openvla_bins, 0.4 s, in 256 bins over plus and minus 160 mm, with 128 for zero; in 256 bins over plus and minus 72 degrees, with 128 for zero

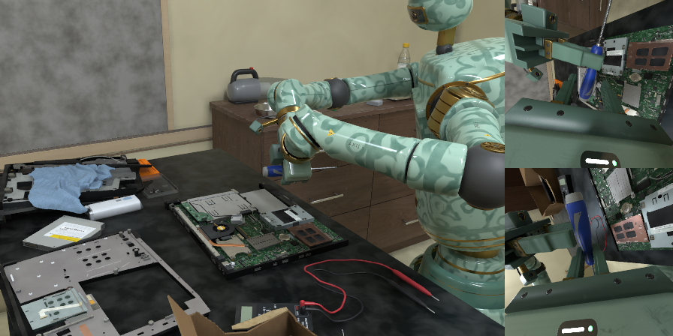R 107 5 1028, 12 85 -51, -11 52 85, 17. L 69 2 1010, -13 31 94, 11 95 -30, 46. Camera 532, 1 -93 -36

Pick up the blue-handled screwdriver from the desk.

127 129 129 126 118 133 0 140 109 97 113 129 126 107
